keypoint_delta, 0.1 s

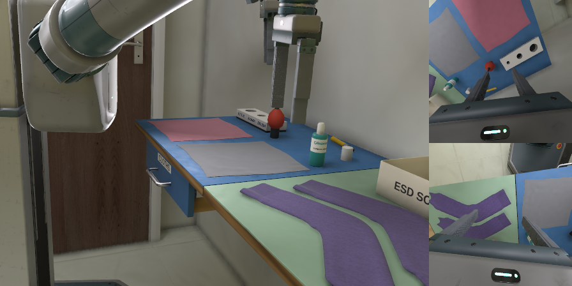R 143 148 790, 0 100 0, -12 0 99, 128. L 167 99 1290, 8 100 -1, 1 1 100, 64. Base. Camera 1139, 1 27 96, 100 -6 0

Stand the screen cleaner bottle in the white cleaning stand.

R480529480498500500498500500 L514517436515499495504498496
